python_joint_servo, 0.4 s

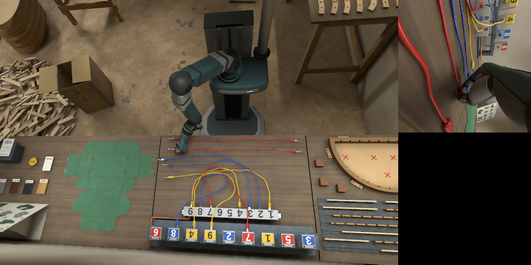R joints 40 55 132 -64 -55, 410 -316 14, 5 -69 -73, 100 2 5, 0, tips 13 36 124, 16 59 126, 6 44 72. Torso joints 700. Base. Camera 856 31 1388, -37 -15 -92, -5 99 -14
arm.servo_j([0.694, 0.961, 2.304, -1.116, -0.962])
arm.gripper.move(0.000)
arm.move_thumb(0.013, 0.036, 0.124)
arm.move_index(0.016, 0.059, 0.126)
arm.move_middle(0.006, 0.044, 0.072)
torso.move(0.700)
base.move(0.000, 0.000, 0.000)

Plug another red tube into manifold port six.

arm.servo_j([0.608, 0.746, 2.367, -0.878, -1.153])
arm.move_thumb(0.016, 0.047, 0.121)
arm.move_index(0.018, 0.047, 0.122)
arm.move_middle(0.006, 0.044, 0.067)
